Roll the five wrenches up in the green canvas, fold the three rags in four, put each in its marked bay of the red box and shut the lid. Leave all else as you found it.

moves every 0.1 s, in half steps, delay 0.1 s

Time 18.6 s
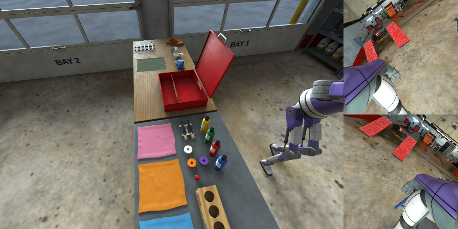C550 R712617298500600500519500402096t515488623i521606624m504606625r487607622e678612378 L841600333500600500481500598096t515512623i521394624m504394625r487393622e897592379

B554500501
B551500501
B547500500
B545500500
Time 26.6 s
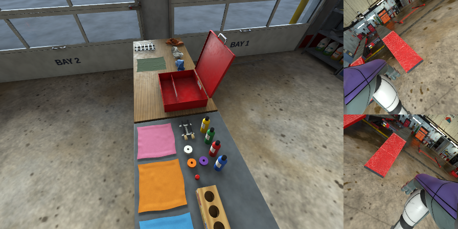C550 R762617000500600500506500400096t515488623i521606624m504606625r487607622e740612045 L895600000500600500494500600096t515512623i521394624m504394625r487393622e957592021

B547498445
B551497440
B555497435
B558496431
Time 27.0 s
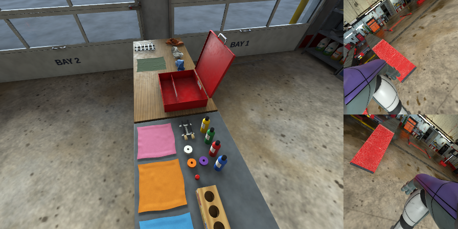C550 R745617000500600500488500401096t515488623i521606624m504606625r487607622e736612045 L878600000500600500512500599096t515512623i521394624m504394625r487393622e947592000

B562496427
B563496425
B566495421
B568495420
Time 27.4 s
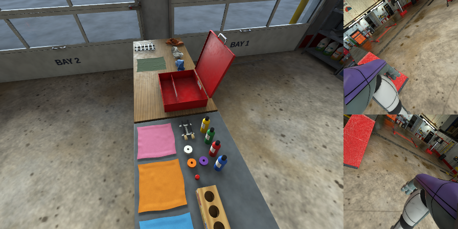C550 R725617000500600500469500405096t515488623i521606624m504606625r487607622e732612046 L854600000500600500531500595096t515512623i521394624m504394625r487393622e924592000

B568495420
B569495418
B570494417
B571494416
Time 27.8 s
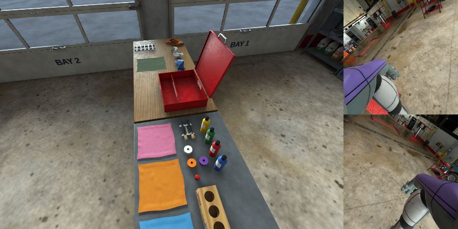C550 R696617000500600500444500417096t515488623i521606624m504606625r487607622e727612049 L812600000500600500556500583096t515512623i521394624m504394625r487393622e887592000

B570495417
B569495418
B567495420
B565495423
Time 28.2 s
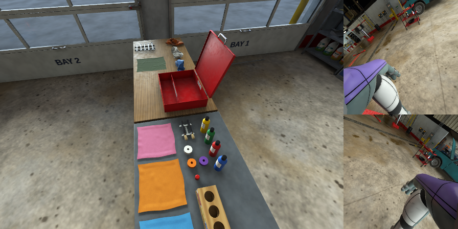C550 R673617000500600500425500434096t515488623i521606624m504606625r487607622e723612052 L768600000500600500575500566096t515512623i521394624m504394625r487393622e840592000

B564496425
B561496428
B559496430
B555497434
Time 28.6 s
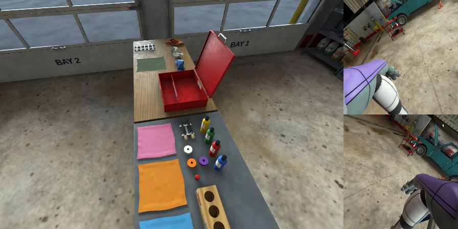C550 R657617002500600500412500453096t515488623i521606624m504606625r487607622e720612056 L728600000500600500588500547096t515512623i521394624m504394625r487393622e791592000

B552497439
B546497445
B543498449
B538499456
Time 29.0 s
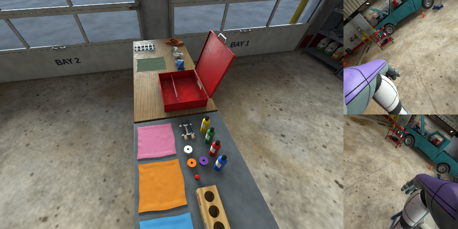C550 R646617018500600500405500470096t515488623i521606624m504606625r487607622e719612060 L695600000500600500595500530096t515512623i521394624m504394625r487393622e749592000

B532499462
B528499467
B523500473
B517500480
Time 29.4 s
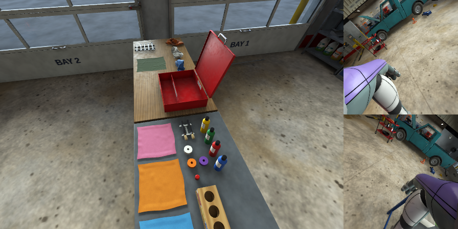C550 R642617028500600500402500480096t515488623i521606624m504606625r487607622e718612062 L678600000500600500598500520096t515512623i521394624m504394625r487393622e721592000

B512500486
B506500493
hold
hold
